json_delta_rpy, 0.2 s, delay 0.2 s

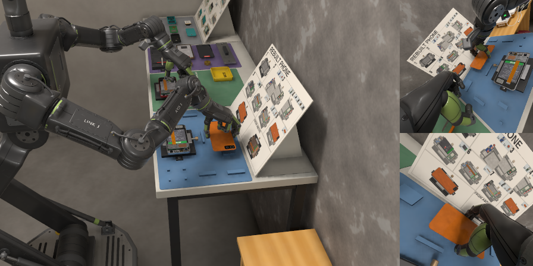R 591 -27 49, 1 0 -100, 100 0 1, 72, tips 15 5 124, 24 92 125, 7 92 125, -10 41 57, -21 41 52. L 473 171 144, 0 0 -100, -87 50 0, 25, tips 16 -19 106, 16 -74 108, 6 -44 74, -10 -40 66, -21 -39 59. Base. Camera 372 -1207 868, 10 82 -56, 99 -13 -1

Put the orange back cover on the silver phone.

{"right": {"position": {"x": -39.9, "y": 7.4, "z": 0.3}, "grip": 0.59}, "left": {"grip": 0.27}}
